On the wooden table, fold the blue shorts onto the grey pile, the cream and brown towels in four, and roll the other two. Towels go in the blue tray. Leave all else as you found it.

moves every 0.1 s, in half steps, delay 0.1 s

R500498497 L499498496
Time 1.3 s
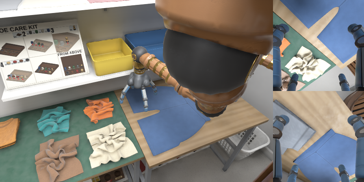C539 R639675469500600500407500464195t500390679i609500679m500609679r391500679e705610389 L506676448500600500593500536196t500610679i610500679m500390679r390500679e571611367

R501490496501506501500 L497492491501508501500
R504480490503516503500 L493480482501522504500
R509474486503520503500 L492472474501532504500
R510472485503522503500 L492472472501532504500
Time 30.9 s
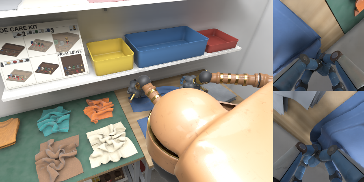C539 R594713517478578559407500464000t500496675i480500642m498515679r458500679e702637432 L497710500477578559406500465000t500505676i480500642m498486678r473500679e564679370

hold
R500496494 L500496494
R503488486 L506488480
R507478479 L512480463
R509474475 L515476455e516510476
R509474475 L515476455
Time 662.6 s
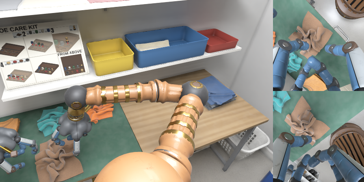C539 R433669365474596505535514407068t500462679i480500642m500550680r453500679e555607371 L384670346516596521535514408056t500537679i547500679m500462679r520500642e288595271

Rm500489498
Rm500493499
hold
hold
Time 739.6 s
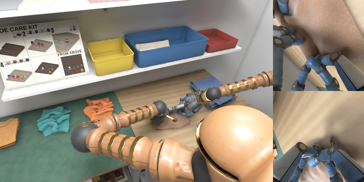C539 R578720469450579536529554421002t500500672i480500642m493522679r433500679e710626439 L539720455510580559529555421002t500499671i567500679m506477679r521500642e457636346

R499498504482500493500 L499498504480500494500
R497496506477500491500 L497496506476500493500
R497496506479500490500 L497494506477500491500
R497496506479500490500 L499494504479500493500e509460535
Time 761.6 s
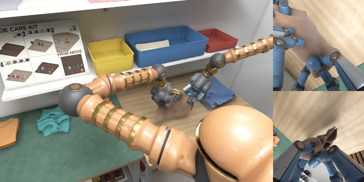C539 R584682455464593501534514407010t500488679i479501641m497518678r438500679e704574441 L546682441525594523534514407010t500500672i562500679m500471680r521500642e454597353

hold
hold
hold
hold
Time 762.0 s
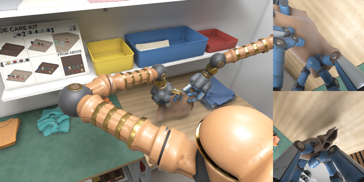C539 R584682455463593501534514407010t500488679i479501641m497518678r438500679e704574441 L546682441525594523534514407010t500500672i562500679m500471680r521500642e454597353

hold
hold
hold
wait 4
R500466497504500501500e503480494 L500466497503500503500
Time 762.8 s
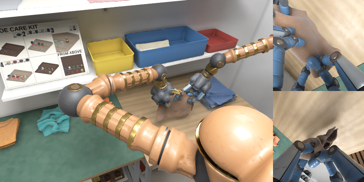C539 R584682455463593501534514407010t500488679i479501641m497518678r438500679e704574441 L546682441525594523534514407010t500500672i562500679m500471680r521500642e454597353

R501434496506500503500e510458485 L500434497506500503500
R503424494508500503500e517468483 L503424494508500503500
R501426496508500503500e526500489 L501426496508500503500
R501428499507500502500 L501428499507500502500
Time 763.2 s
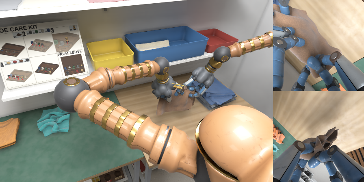C539 R584669454462592505534519408010t500488679i479501641m497518678r438500679e707567438 L546669440523593528534519408010t500500672i562500679m500471680r521500642e454590351

R501430499506500503500e520500489 L501428499507500502500e500460492
R500428497507500504500e523510492 L500428497506500503500e503456489
R500426497508500503500e519500490 L500426497508500503500e503460489
R500428500513500504500e517506495 L500426500513500504500e503464486
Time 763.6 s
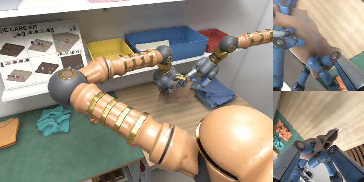C539 R584653455460591510533525409010t500489679i479501641m497518678r438500679e713567435 L546653441521592533533525409010t500500672i562500679m500471680r521500642e454580348

R499428504517500506500e518506493 L500428503517500506500e503464486
R500428506518500507500 L500428506517500506500e503464486
R497428506518500507500e513496490 L498428507518500507500e503464486
R497428506518500507500e513514499 L497428506518498507500e504466484
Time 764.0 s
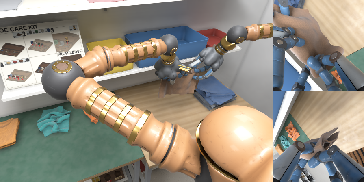C539 R583637456456587521532537413010t500489678i479501641m497518678r437500679e717565432 L545637442517588544532537413010t500500672i562500679m500471680r521500642e454571344

R500430506517500506500 L497430506518500504500e504468482
R500430506520500506500 L500430506520500506500
R497428506520500506500e507500496 L500428506518500507500e499494496
R498428507518500507500e507522504 L498428507518500507500e494516503
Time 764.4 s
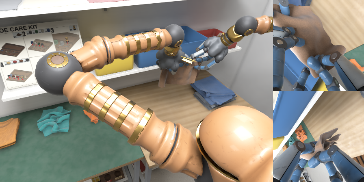C539 R583621459452581533530551419010t500489678i479501641m496518678r437500679e721563429 L545621444512582556530551419009t500499671i562500679m499470680r521500642e455562339

R497432511520500509500 L497430511521500507500
R497432511521500507500 L497432511521500507500
R500430508521500507500 L498430507521500507500
R498430507521500507500 L498430507521498507500e498508507
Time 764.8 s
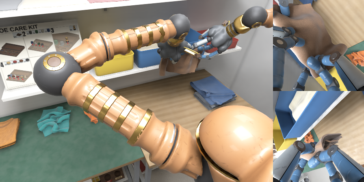C539 R582605462447573544527563427010t500489678i479501641m496518678r437500679e723563428 L544605448508574567526563427009t500499671i562500679m499470680r521500641e455562338

R497436508520500506500 L498436507520498506500e497520514
R498462507513500504500 L497462506513500504500
L499488501
R501498499
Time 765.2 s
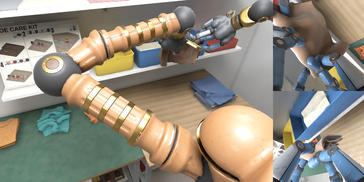C539 R581594464445566551525572435009t500489678i479501641m496518678r437500679e724559426 L543594449505566575524572435009t500498671i562500679m499470680r521500641e455563339

hold
hold
hold
R501498496 L500498494
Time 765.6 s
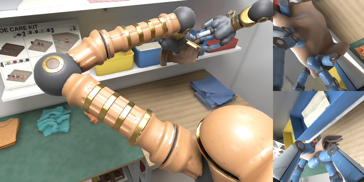C539 R582594464444565551525572435009t500489678i479501641m496518678r437500679e724559426 L544594450505566575524572435009t500498671i562500679m499470680r521500641e455563339

hold
hold
hold
B502500500
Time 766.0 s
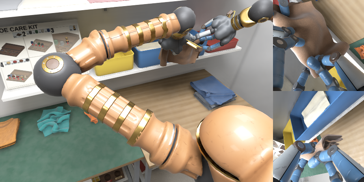C539 R582594464444565551525572435009t500489678i479501641m496518678r437500679e724560426 L544594449505566575524572435009t500498671i562500679m499470680r521500641e455563338

B508500500
L499498499 B519500500
B527500500
B530500499
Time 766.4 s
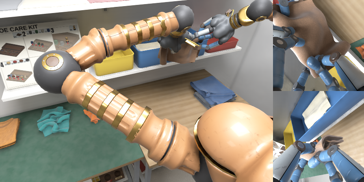C539 R580593468444565552524572435009t500489678i479501641m496518678r437500679e723560430 L542593454505566575524572435009t500498671i562500679m499470680r521500641e453563342

B527500499
R503494492 B518500500
hold
hold
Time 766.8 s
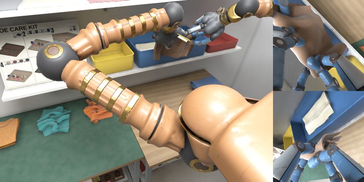C539 R576595480445566551525571434009t500489678i479501641m496518678r437500679e719559440 L538595466506566575524572434009t500498671i562500679m499470680r521500641e450563353

hold
hold
hold
hold
